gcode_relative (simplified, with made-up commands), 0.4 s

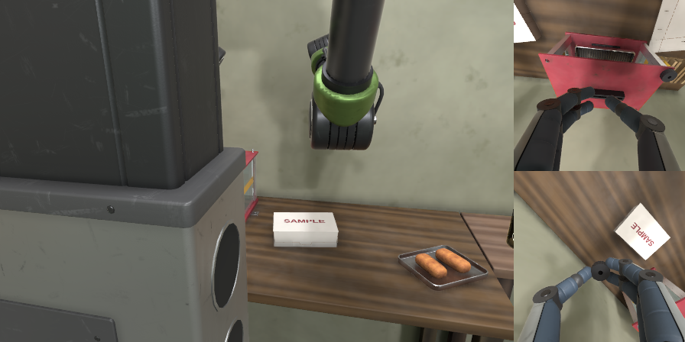R 664 -178 234, -3 1 -100, -83 55 3, 17, tips 0 -18 145, 12 17 147, -12 16 147. L 553 184 257, 42 0 -91, 0 100 0, 15, tips 0 17 145, 12 -15 147, -12 -15 147. Base. Camera -354 -208 488, 92 23 -33, 24 -97 -2

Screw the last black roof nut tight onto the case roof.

T1 G91 G1 X1.2 Y12.1 Z2.5 A0.1 B-0.2 C0.7 S2.5
T2 G91 G1 X0.1 Y0.4 Z-0.1 A0.0 B0.0 C0.0 S15.5
